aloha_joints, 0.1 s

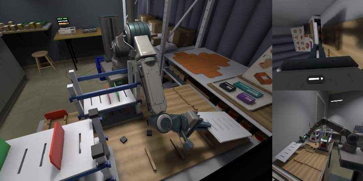R joints 7 58 -1 79 84 70 -48, 724 127 964, 27 90 -34, -4 -34 -94, 8. Torso joints 556. Base. Camera 881 -272 1420, -70 33 -63, 44 90 -1
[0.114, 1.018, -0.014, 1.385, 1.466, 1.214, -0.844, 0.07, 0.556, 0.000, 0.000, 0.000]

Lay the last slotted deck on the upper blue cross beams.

[0.121, 1.004, -0.010, 1.394, 1.467, 1.225, -0.841, 0.00, 0.556, 0.000, 0.000, 0.000]
